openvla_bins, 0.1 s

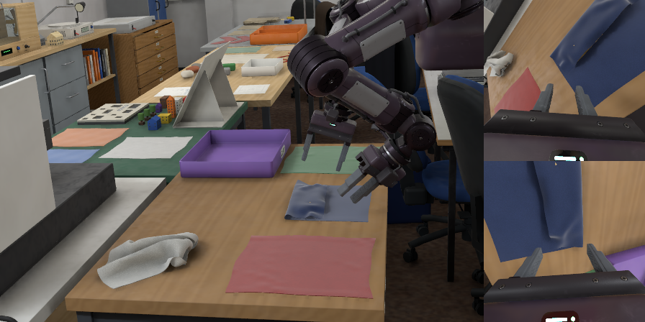R 206 0 1820, -24 91 34, -95 -29 11, 80. L 245 74 1607, -67 65 36, 69 36 63, 40. Base. Camera 618, -7 -95 -29

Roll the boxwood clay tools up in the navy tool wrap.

125 129 125 126 132 116 187 130 128 128 136 120 120 83 128 128 128
